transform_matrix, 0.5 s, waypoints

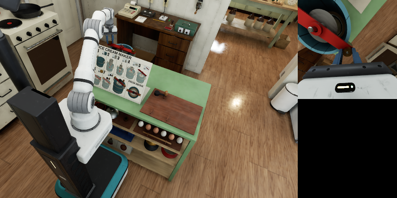R 719 257 988, 1 0 -100, -69 73 0, 29. Base. Camera -371 -485 1751, 65 20 -73, 41 -91 11
matrix: -0.726 -0.688 0.010 0.719 -0.688 0.726 0.003 0.257 -0.009 -0.005 -1.000 0.988; gripper: 0.029
base: 0.000 0.000 0.000

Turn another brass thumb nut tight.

matrix: -0.815 -0.579 0.009 0.719 -0.579 0.815 0.001 0.256 -0.008 -0.004 -1.000 0.986; gripper: 0.044
